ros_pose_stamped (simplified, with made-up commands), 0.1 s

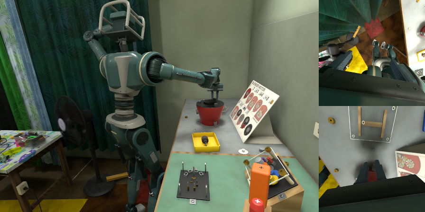R 588 -272 124, 0 0 -100, 56 -83 0, 20. L 247 252 523, 0 0 -100, 0 -100 0, 110. Base. Camera -627 -983 541, 64 70 -30, 72 -69 -8
right_pose: {position: {x: 0.5879, y: -0.2718, z: 0.1241}, orientation: {x: -0.956, y: -0.294, z: 0.002, w: 0.001}}
right_gripper: {position: 0.0199}
left_pose: {position: {x: 0.2467, y: 0.2518, z: 0.5231}, orientation: {x: -1.000, y: 0.000, z: -0.001, w: 0.000}}
left_gripper: {position: 0.1100}
base: {forward: 0.0000, left: 0.0000, turn_left: 0.000}

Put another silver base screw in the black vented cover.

right_pose: {position: {x: 0.5997, y: -0.2743, z: 0.0741}, orientation: {x: -0.956, y: -0.294, z: -0.001, w: -0.002}}
left_pose: {position: {x: 0.2468, y: 0.2517, z: 0.5230}, orientation: {x: -1.000, y: 0.000, z: 0.000, w: 0.000}}
base: {forward: -0.0001, left: -0.0001, turn_left: 0.000}
